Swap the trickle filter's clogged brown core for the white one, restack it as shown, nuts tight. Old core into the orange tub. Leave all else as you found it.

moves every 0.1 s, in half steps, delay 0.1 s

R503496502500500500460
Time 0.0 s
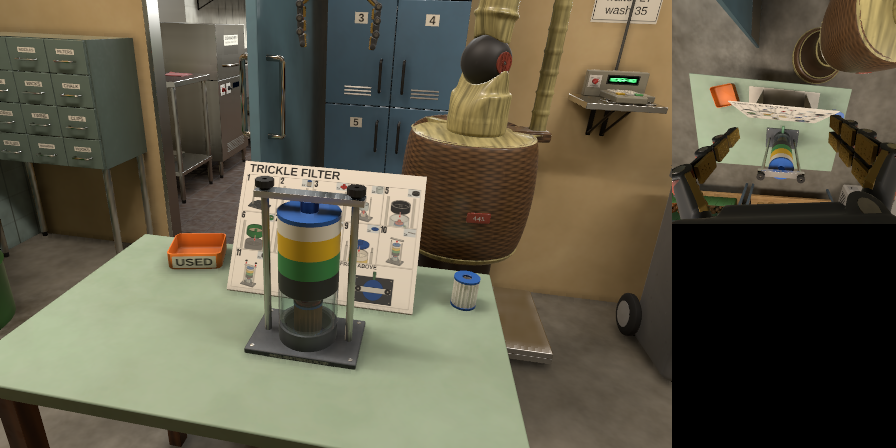C523 R500511513500600500600500495132e584410566

R499496492500504500460
R492496477500510500460
R482498453500530500500
R472500429500556500500
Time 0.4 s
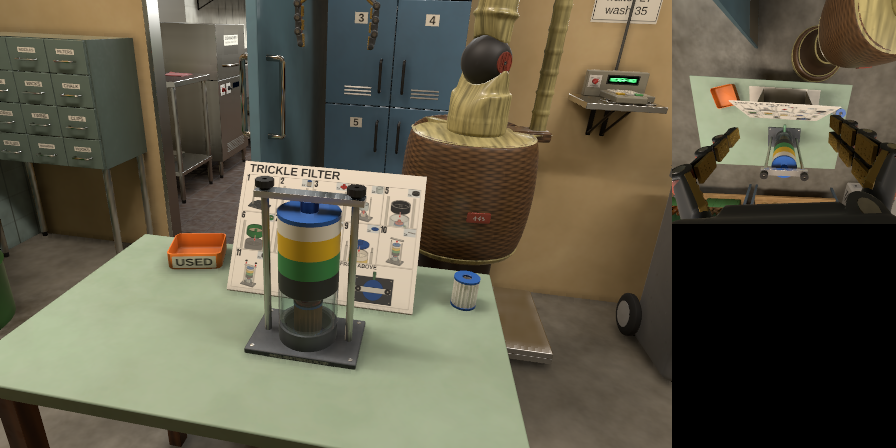C523 R499510510500600500599500489131e583411565

R469502419499580502460
R471504423499594502460
R474504430499602502460
R474504433499604502460
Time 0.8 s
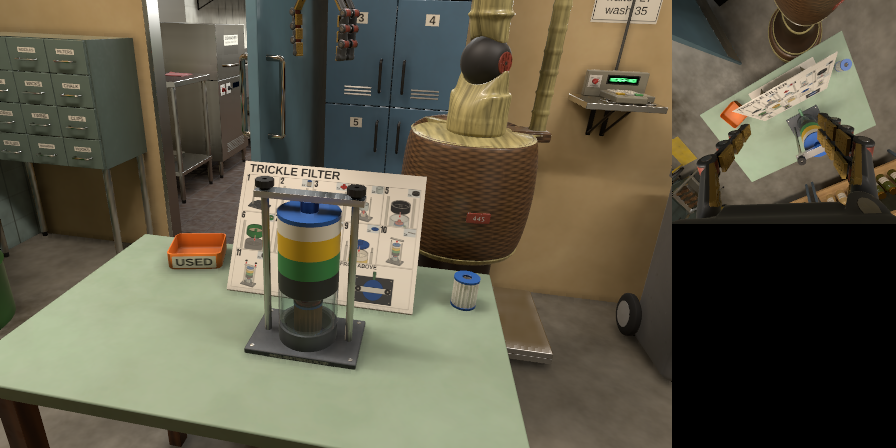C523 R491512492500600501574500432101e572414555

R472506432498604503460
R474510430498604503463
R474512430497604500500
R474516430497604500500
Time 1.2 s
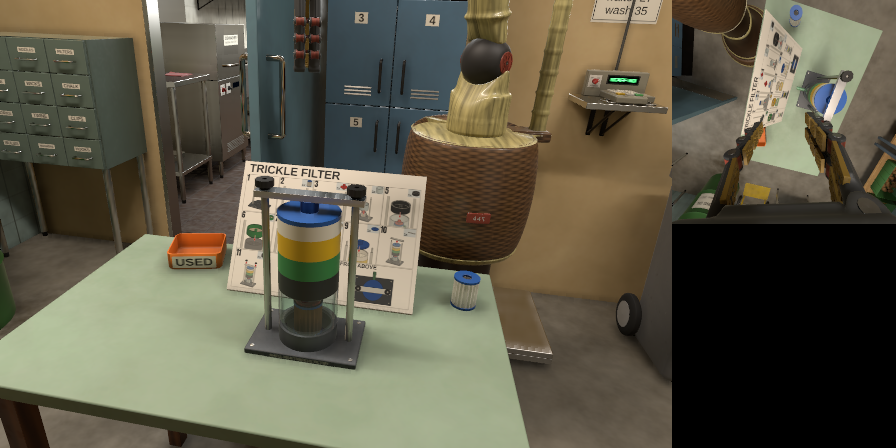C523 R485514476500600501503501400064e563419544

R474520433499604502500
R475524435499604502500
R476528437498604503500
R477536439498604503500
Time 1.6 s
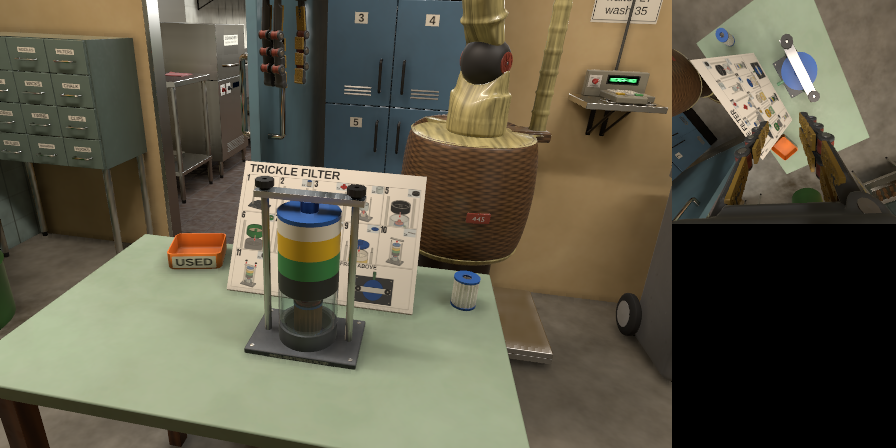C523 R479519461501600501431501427050e553427533

R479542443498604503500
R481550447499604502500
R482560456499604502500
R485570462498604503500
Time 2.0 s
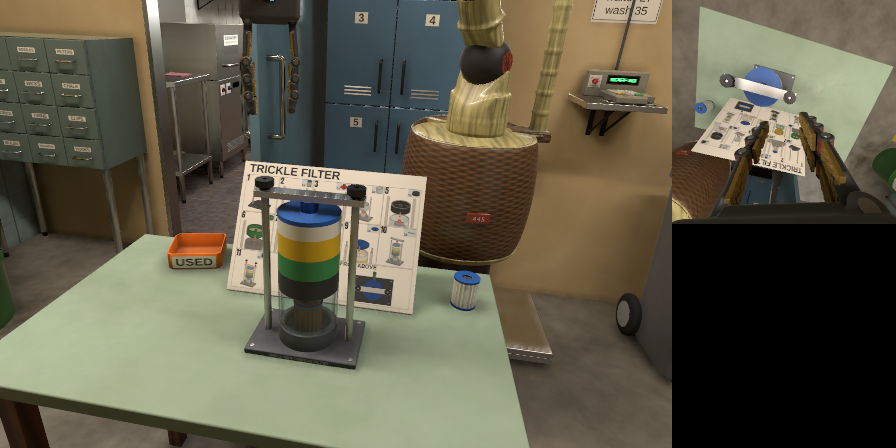C523 R473530448501600501400501497050e546436522

R491570474498584503500
R496564488496554502500
R500548497497528500500
R502526501499512502500
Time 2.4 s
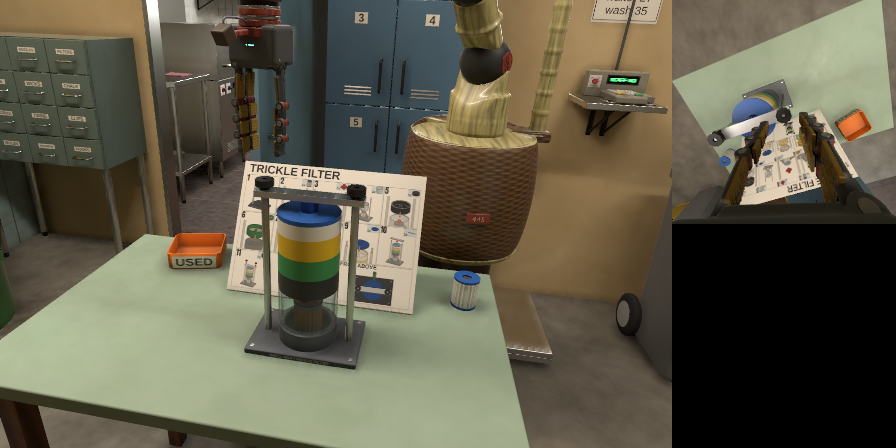C523 R471545443500600500413500549050e541445516

R502510501499504502500
hold
hold
hold
hold
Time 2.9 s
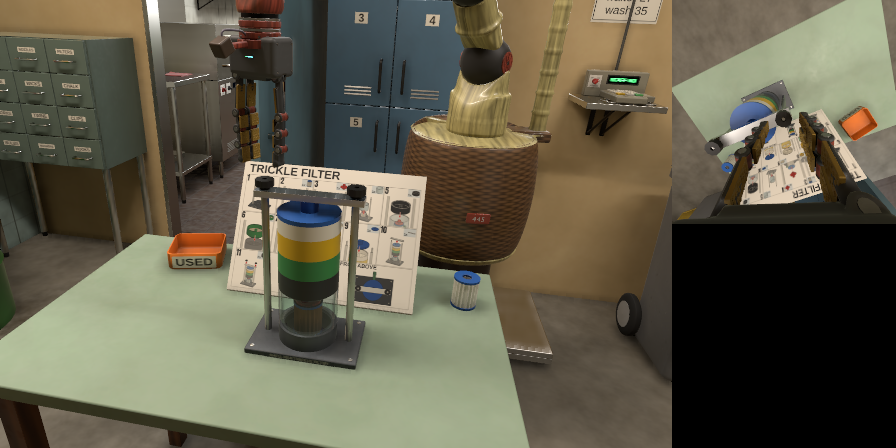C523 R471548442500600500415500552050e540446515

hold
hold
R505494503
hold
R504494505
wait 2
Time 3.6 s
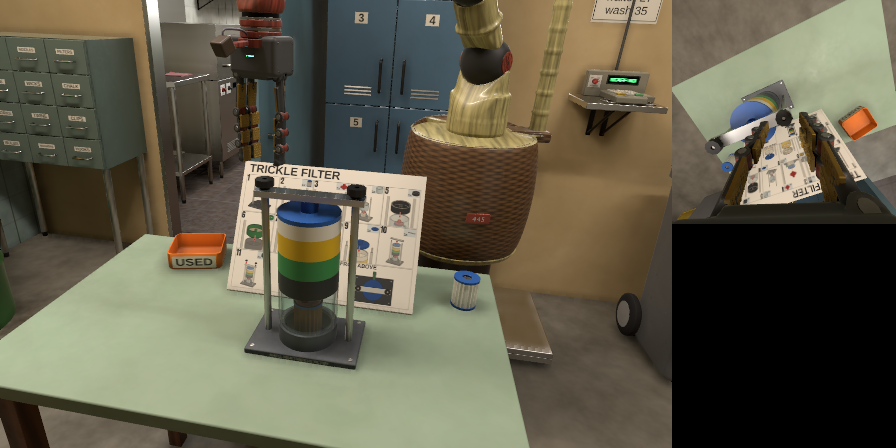C523 R471548443500600500415500552050e540446515

R502510501
R503528500
R504542501
R503544502
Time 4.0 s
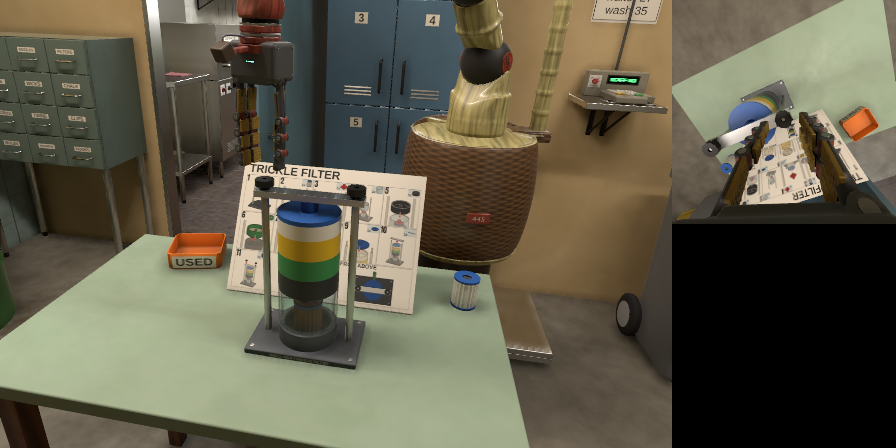C523 R471551443500600500415500552050e540447515

R503532502
R503516502
R503504502
hold
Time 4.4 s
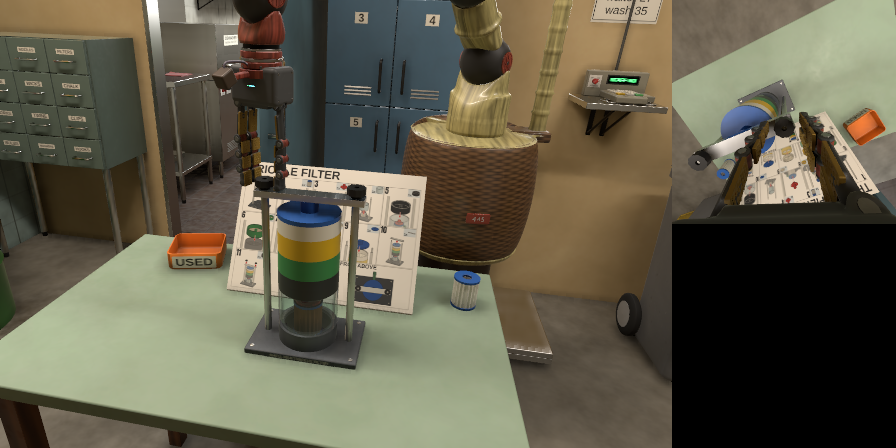C523 R471559442500600500415500552050e538450513

hold
hold
R500496503500500500470
R500496503500498500500
hold
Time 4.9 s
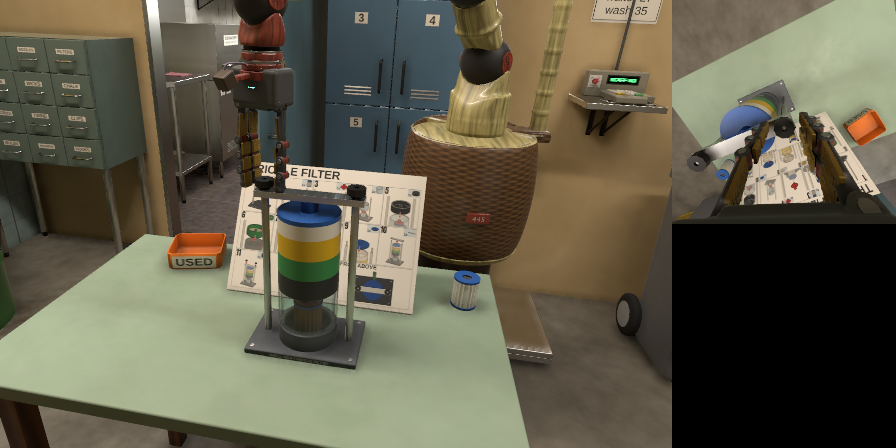C523 R471559443500600500415500552050e538450513

R503496502500494500500
R503494502500470500500
R503494502500440500500
R503496502500416500500
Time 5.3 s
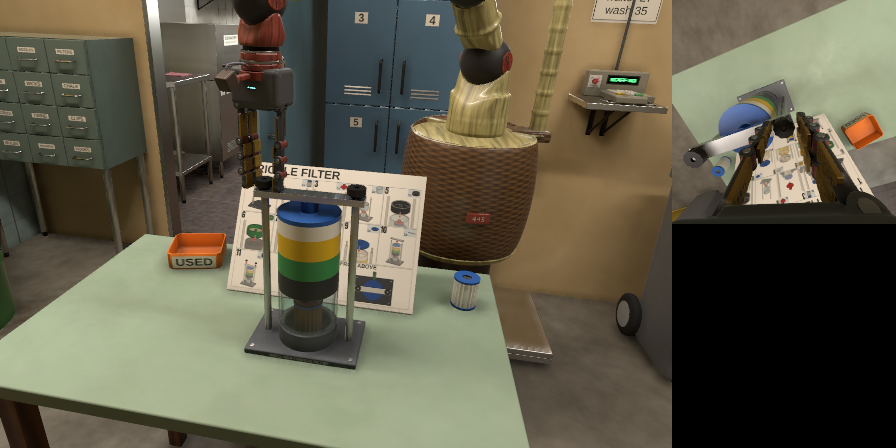C523 R471559443500600500410500543037e538450513

R502496504500400500500
R503496507500392500500
R503496507500392500500
R501496506500392500500
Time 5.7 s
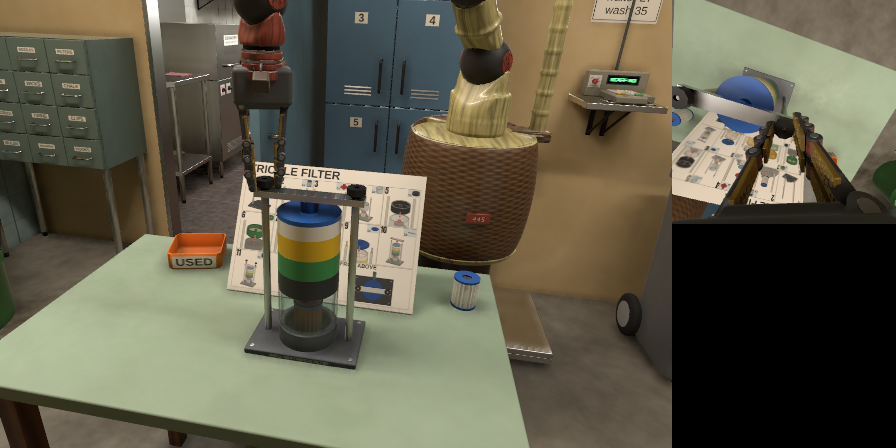C523 R471559442500600500404500473029e539450513

R501496506500392500500
R501496506500392500500
R501496506500392500500
R501496506500392500500
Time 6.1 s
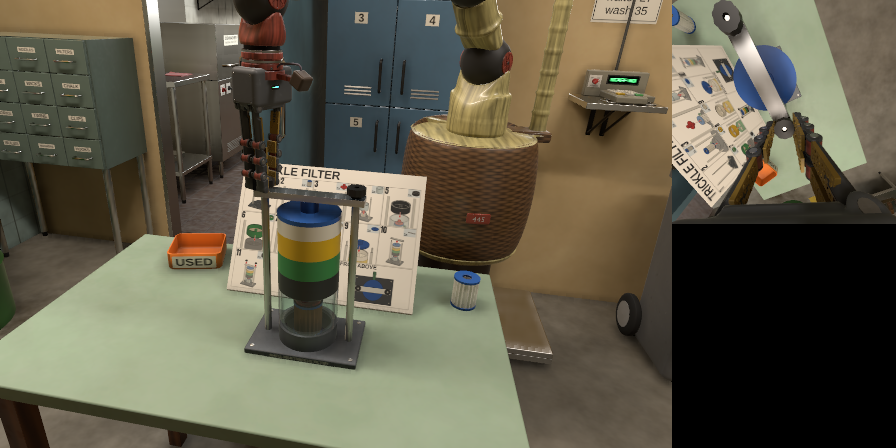C523 R471559442500600500454500411029e539449513

R499496504500392500500
R499496504500392500500
R499496504500392500500
R500496503502392501500
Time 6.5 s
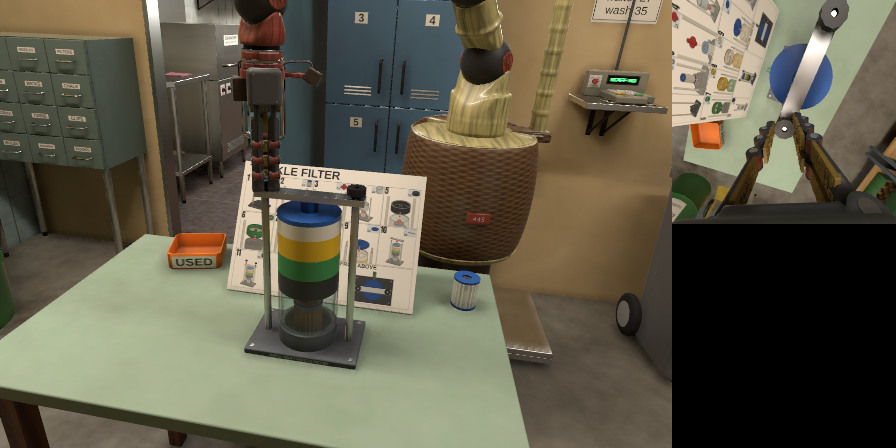C523 R471559443500600499533500406029e538450513

R500496503502392501500
R500496503502392501500
R500496503502392501500
R500496503502392501500
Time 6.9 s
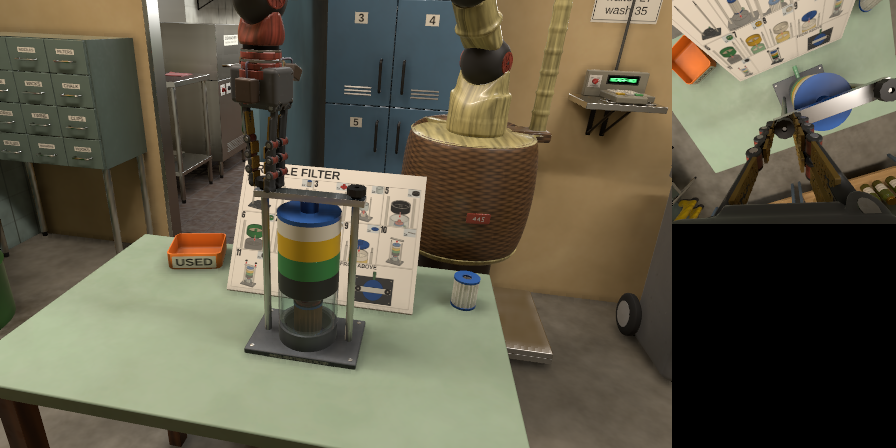C523 R471559443500600499591500460029e538450513

R500496503502392501500
R502496501502390501500
R503496502502390501500
R503496502502392501500
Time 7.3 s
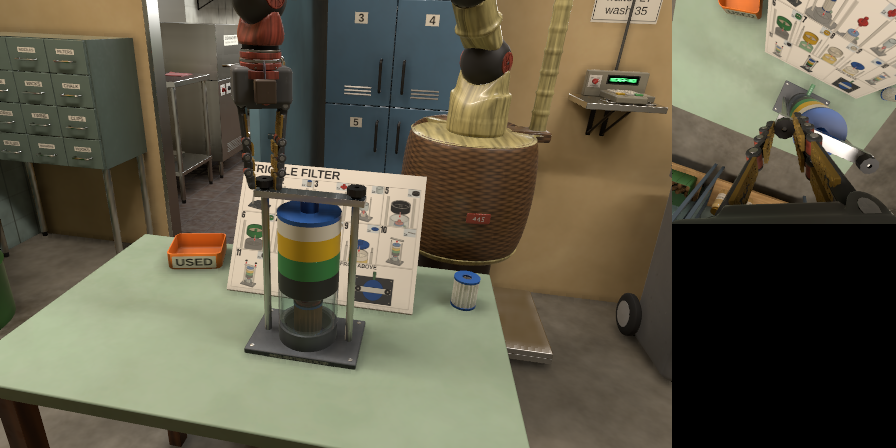C523 R471559442500600500592500540029e538450513

R503496502500392500500
R503496502500392500500
R503496502500392500500
R505496503500392500500
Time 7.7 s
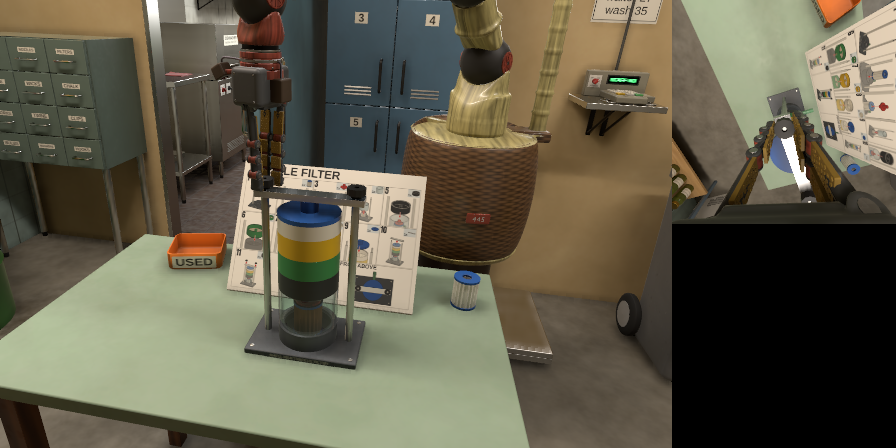C523 R471559442500600500534500594029e538450513

R504496505500394500500
R504496505500408500500
R504496505500428500500
R504496505500458500500
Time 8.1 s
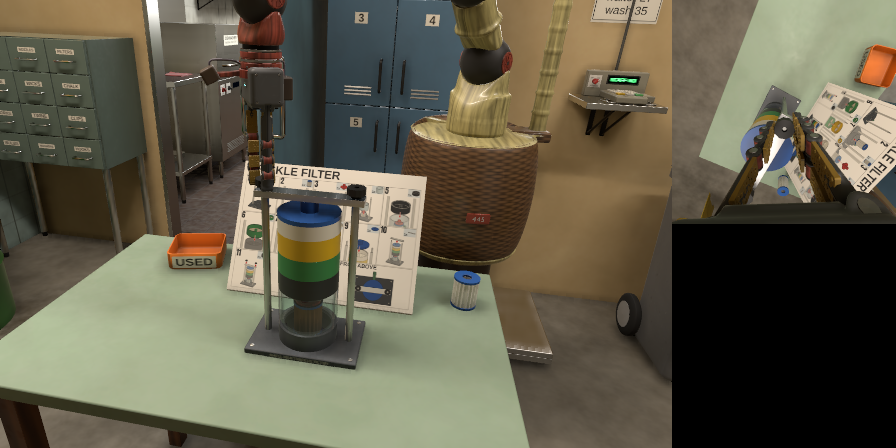C523 R471559442500600500459500591029e538450513

hold
hold
hold
R502496504500500500511
R502496504500498500500
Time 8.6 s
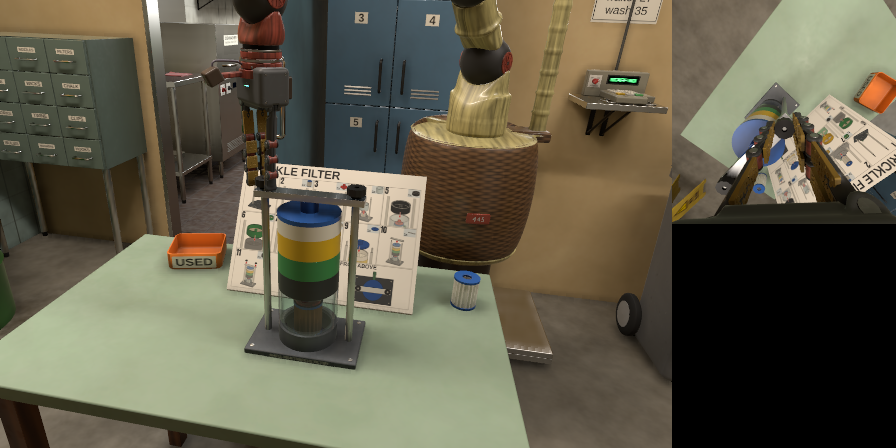C523 R471559442500600500442500582029e539450513

hold
R502496504500504500500
R502496504500528500500
R502496501500556500500
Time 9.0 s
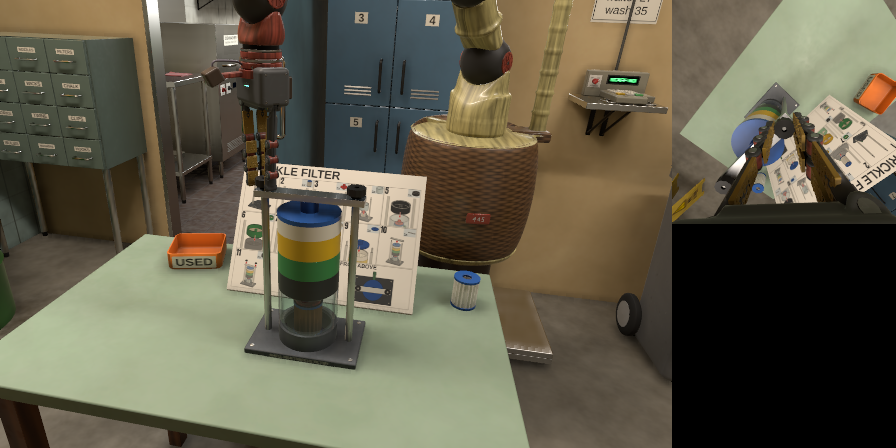C523 R471559442500600500442500582032e538450513

R502496501500580500500
R502496501502596501500
R502496501502602501500
R502496501499602502500
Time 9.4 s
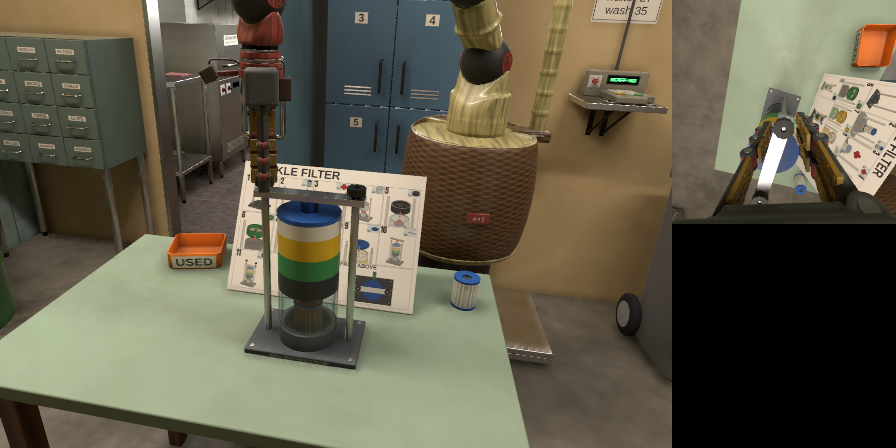C523 R471559442500600500494500600040e538450513

R502496504499602502500
R502496504500602500500
R503496502500602500500
R502496501500602500500
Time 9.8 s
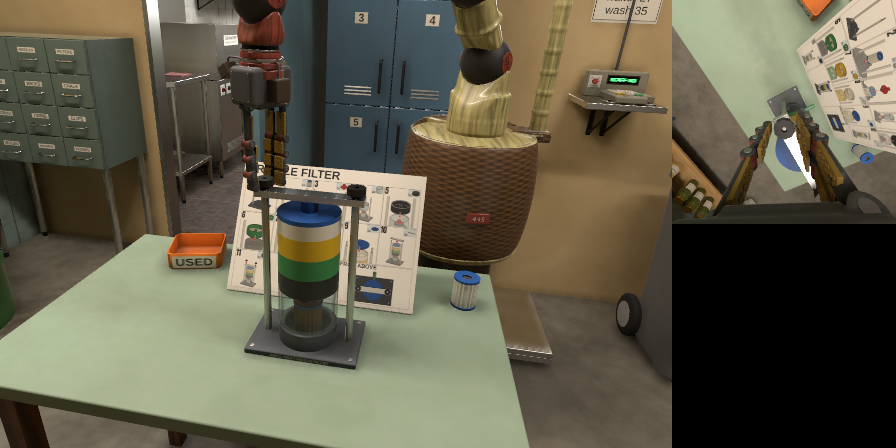C523 R471559442500600500566500575040e538450513

R502496504499602502500
R502496504499602502500
R502496504500602500500
R503496502500602500500
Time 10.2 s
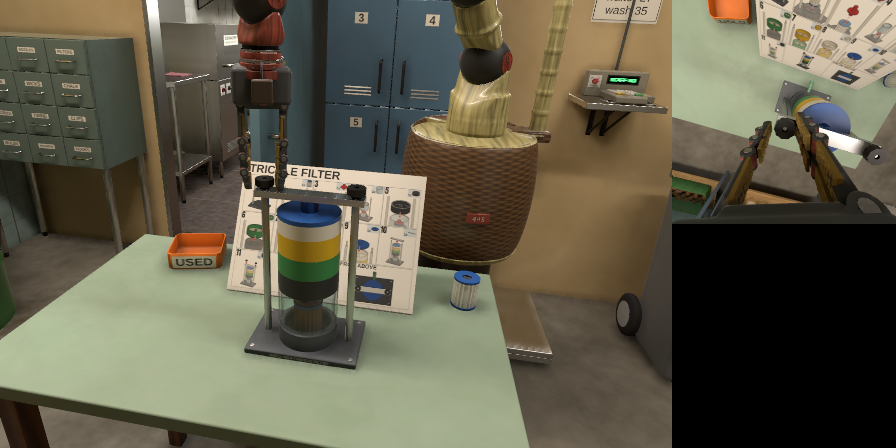C523 R471559442499600500600501508040e538450513

R503496502500602500500
R503496502500602500500
R502496504500602500500
R502496504500602500500
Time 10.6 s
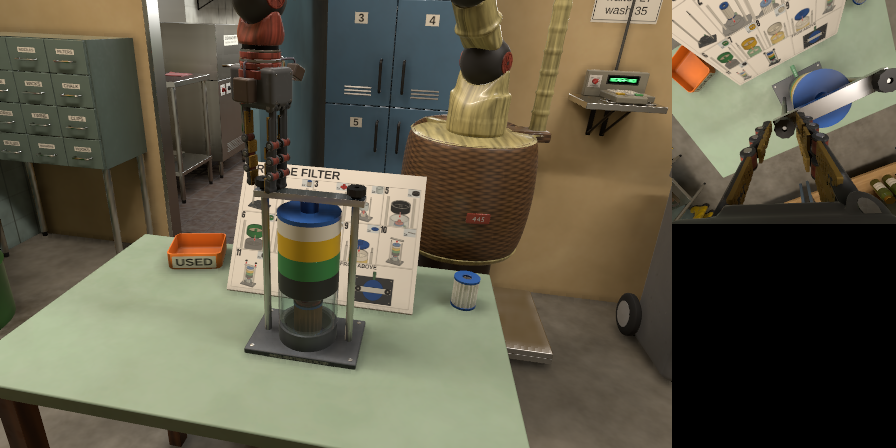C523 R471559442500600500577500436040e538450513

R503496502499602502500
R503496502499602502500
R505496503500602500500
R503496502500602500500
